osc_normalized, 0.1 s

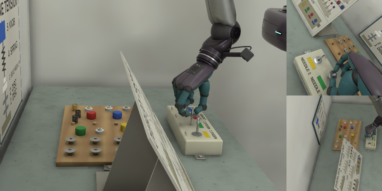R 340 58 53, 0 0 -100, 82 58 0, 10, tips 18 29 107, 18 63 108, 6 45 63, -10 42 56, -22 41 51. Base. Camera 511 1062 423, -4 -95 -30, -100 3 5

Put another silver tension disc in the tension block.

[-0.004, -0.002, -0.003, 0.000, 0.000, 0.000, 1.00, 0.000, 0.000, 0.000, 0.000, 0.000, 0.000, 0.000, 0.000, 0.000, 0.000, 0.000, 0.000, 0.000, 0.000, 0.000, 0.000, 0.000, 0.000]
